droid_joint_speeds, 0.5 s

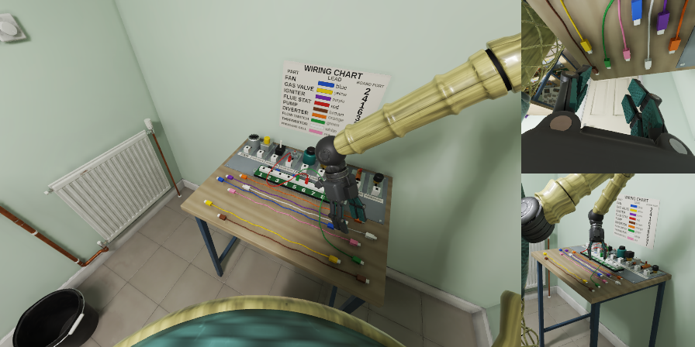R joints 135 29 26 125 -54 -74 25, 494 -262 140, -45 -35 -82, 52 -85 7, 63. Torso joints 681. Base. Camera 133 2 684, 72 2 -69, 3 -100 0

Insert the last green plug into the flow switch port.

[-0.24, -0.17, -0.06, 0.11, -0.29, -0.09, -0.30, 0.43, 0.000, 0.000, 0.000, 0.000]
